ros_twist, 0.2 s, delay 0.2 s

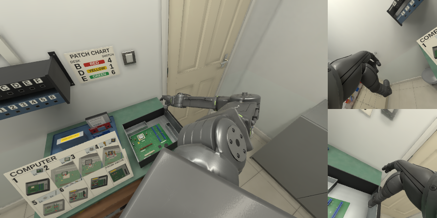R 389 -589 193, 33 0 -95, 73 -63 26, 81, tips 13 -11 103, 20 89 104, 5 90 105, -9 33 56, -18 33 50. L 530 300 378, 41 8 -91, -90 15 -40, 28, tips 13 -11 91, 13 -67 92, 5 -36 62, -8 -34 55, -18 -33 50. Base. Head -60 46. Camera 91 -70 772, 35 -61 -72, -87 -50 0

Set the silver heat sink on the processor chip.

right_twist: {linear: {x: 0.000, y: 0.000, z: 0.000}, angular: {x: 0.00, y: 0.00, z: 0.00}}
right_gripper: {position: 0.081}
right_thumb: {thumb_x: 0.000, thumb_y: 0.000, thumb_z: 0.000}
right_index: {index_x: 0.000, index_y: 0.000, index_z: 0.000}
right_middle: {middle_x: 0.000, middle_y: 0.000, middle_z: 0.000}
right_ring: {ring_x: 0.000, ring_y: 0.000, ring_z: 0.000}
right_little: {little_x: 0.000, little_y: 0.000, little_z: 0.000}
left_twist: {linear: {x: 0.000, y: 0.000, z: 0.000}, angular: {x: 0.00, y: 0.00, z: 0.00}}
left_gripper: {position: 0.029}
left_thumb: {thumb_x: 0.000, thumb_y: 0.000, thumb_z: 0.000}
left_index: {index_x: 0.000, index_y: 0.000, index_z: 0.000}
left_middle: {middle_x: 0.000, middle_y: 0.000, middle_z: 0.000}
left_ring: {ring_x: 0.000, ring_y: 0.000, ring_z: 0.000}
left_little: {little_x: 0.000, little_y: 0.000, little_z: 0.000}
cmd_vel: {linear: {x: -0.002, y: -0.071}, angular: {z: 0.64}}
head: {pan: 0.00, tilt: 0.00}
